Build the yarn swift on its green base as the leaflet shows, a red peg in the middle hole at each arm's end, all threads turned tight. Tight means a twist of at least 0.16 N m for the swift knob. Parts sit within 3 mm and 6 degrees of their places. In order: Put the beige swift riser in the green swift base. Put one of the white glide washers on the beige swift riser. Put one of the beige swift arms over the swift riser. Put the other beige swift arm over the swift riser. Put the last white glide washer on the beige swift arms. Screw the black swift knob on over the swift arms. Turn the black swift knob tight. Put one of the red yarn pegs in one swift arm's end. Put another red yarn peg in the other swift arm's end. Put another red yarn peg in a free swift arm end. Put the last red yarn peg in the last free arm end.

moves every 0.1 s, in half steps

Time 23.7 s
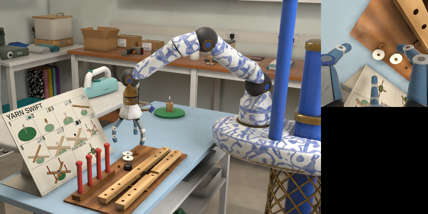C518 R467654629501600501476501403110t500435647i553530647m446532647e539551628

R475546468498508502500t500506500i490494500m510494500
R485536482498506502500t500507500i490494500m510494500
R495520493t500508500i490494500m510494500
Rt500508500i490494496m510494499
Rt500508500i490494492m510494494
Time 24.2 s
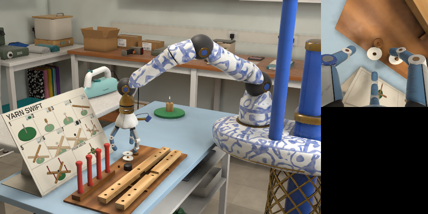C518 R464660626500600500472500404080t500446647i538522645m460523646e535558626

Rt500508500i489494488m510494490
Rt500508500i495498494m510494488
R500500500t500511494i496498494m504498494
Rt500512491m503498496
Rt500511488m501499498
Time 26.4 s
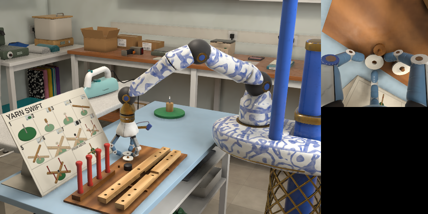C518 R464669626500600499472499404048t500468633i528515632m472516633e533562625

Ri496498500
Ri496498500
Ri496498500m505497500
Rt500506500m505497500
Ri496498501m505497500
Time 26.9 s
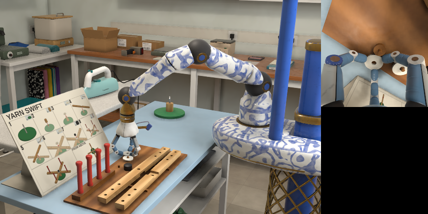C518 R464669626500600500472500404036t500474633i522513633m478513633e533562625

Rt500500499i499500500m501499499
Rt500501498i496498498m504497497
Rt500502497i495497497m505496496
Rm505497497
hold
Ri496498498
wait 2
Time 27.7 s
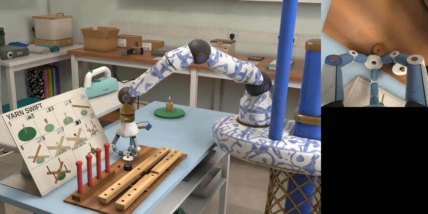C518 R464669626500600500472499404035t500473632i522512632m479512632e533562625

R500494500
R500486500
R500482500
R500482500
R500484500
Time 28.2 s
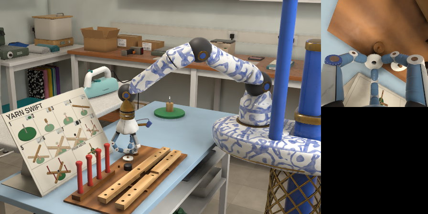C518 R464666626500600500472500404035t500473632i521512632m479512632e534560625

R500484500
R500482500
R500484500
R500490500
hold
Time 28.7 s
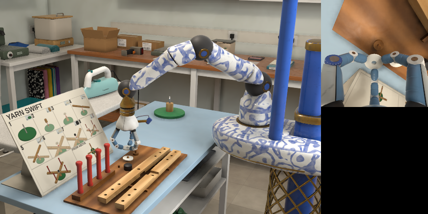C518 R464662626500600500472500404035t500473632i521512632m479512632e535558626

hold
hold
R504478510500502500500
R507456521
R515442544500502500500
R521440570500502498500
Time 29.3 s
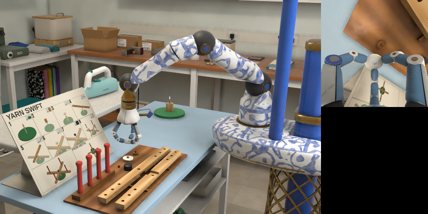C518 R466655630499600500471500404035t500473632i521512632m479512632e538553628

R529440595500504498500e527448540
R534444612500504498500e527450544
R539450617500504498500e526454551
R539454621500504498500e525458555
R540460625500504498500e523466553
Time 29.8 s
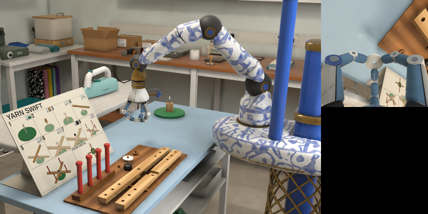C518 R475641658500600499468499405035t500473632i521512632m479512632e545540641

R540464625500504498500
R540468623500504498500
R540468625500504500500
R540470625502504500500
R540474627502504498500e505494546
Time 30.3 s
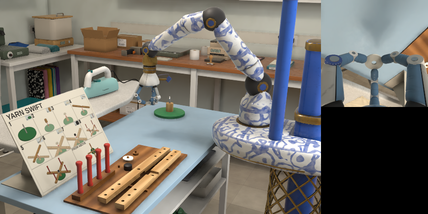C518 R486633691500600498465498406035t500473632i521512632m479512632e550534656

R538476626500504498500e499500547
R538478628500504500500e498504551
R540480627500504500500e497508555
R542484627500504500500e495514559
R540488627502504500500e492520564
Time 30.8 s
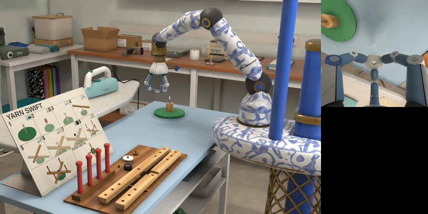C518 R497627724500600498462498408035t500473632i521512632m479512632e549535670

R540492627502504500500e490526566
R540498625500504500500
R537506620500504500500
R532520602
R527530581502502500500
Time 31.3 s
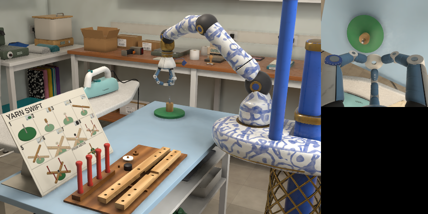C518 R508628755500600497459497409035t500473632i521512632m479512632e547544689

R518534550502502500500
R508534525
R501520508t500503499i497497498m503497498
R500508502
hold
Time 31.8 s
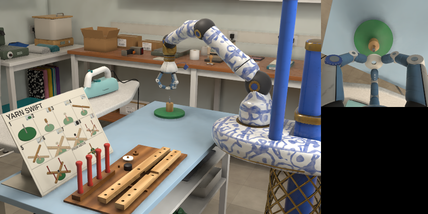C518 R510634763500600498458498409035t500473632i522512632m479512632e546549695

hold
R504516499
R508534501e492508501
R508542501500500502500e490512504
R504540501
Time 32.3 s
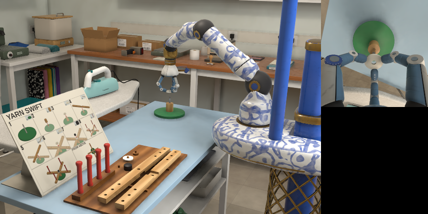C518 R511640763500600498458498409035t500473632i522512632m479512632e545550695

R502530500
R502522500
R500518500
R500516500
R500510500
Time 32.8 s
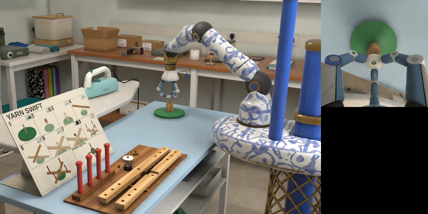C518 R511647763499600498458498409035t500473632i522512632m479512632e544552696

hold
hold
hold
R500502500
R500504500
R500508500
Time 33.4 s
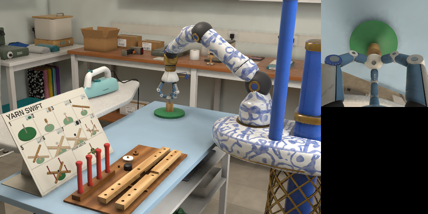C518 R511648763499600498458498409035t500473632i522512632m479512632e544553697

R500512500
R500518500
R500524500
R500526500
R500524500
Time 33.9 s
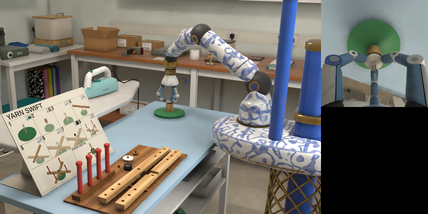C518 R511653763499600498458498409035t500473632i522512632m479512632e543555698

R500514500
R500504500
hold
hold
Rt500503499i497499499m502497499
Rt500501500i499500500m501499500
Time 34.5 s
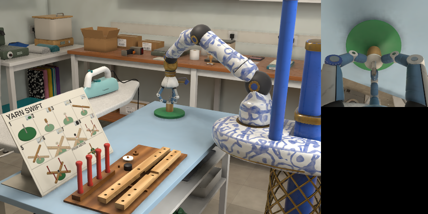C518 R511655763499600498458498409035t500473633i521512632m479512632e543555698

Rt500499500i501500500m499500500
Rt500498500i502501500m499501500
Rt500497500i503501500m498502500
Rt500495500i506503501m494504500
Rt500495501i505504502m494504501
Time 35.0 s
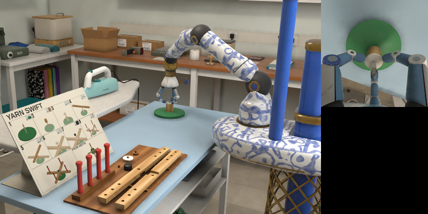C518 R511654763499600498458498409043t500469633i525514632m475514633e543555698

Rt500497501i504503502m495503501
hold
hold
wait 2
R500478500
R500454500
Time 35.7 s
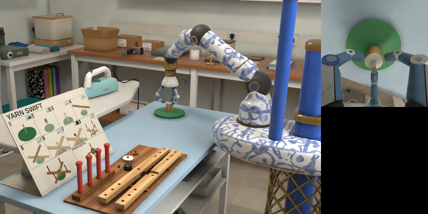C518 R511653763499600498458498409049t500467634i528516634m472516634e543555698

R500438498
R500434500e508478487
R500442500
R500456500
R500478500
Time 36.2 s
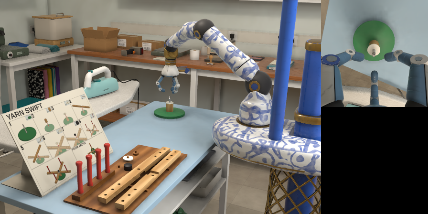C518 R511638763499600498458498409049t500467634i528516634m472516634e546549695

R500492500
hold
hold
Rt500498502i502502502m498501502
Rt500488509i511507509m489507509
Rt500474513i527516514m473515514
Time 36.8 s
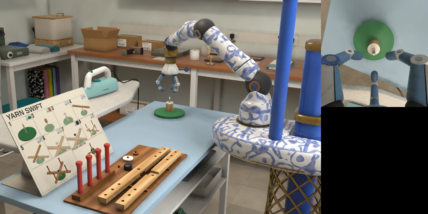C518 R511637763499600498458498409063t500461639i534520639m466520639e546549695

Rt500458511i537521511m463521511
Rt500467505i532518504m468519504
Rt500476500i519511499
Rt500490498
hold
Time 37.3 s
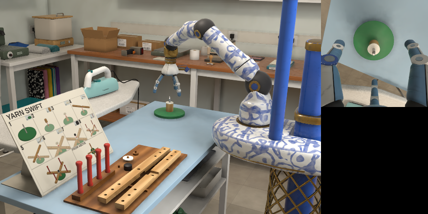C518 R511637763499600498458498409142t500419647i570541647m430541647e546549695

Rm499500500
hold
R499490494498504500500
R499472482498508500500
R498460460500514500500
